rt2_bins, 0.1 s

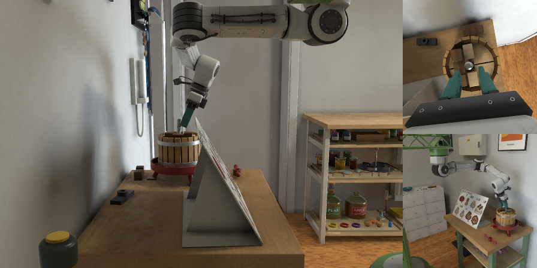R 741 -291 221, 40 0 -92, -1 -100 0, 40. Base. Camera 656 1087 410, 2 -99 -17, -100 -1 -1

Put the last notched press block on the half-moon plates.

0 128 128 128 128 128 128 146 129 126 128
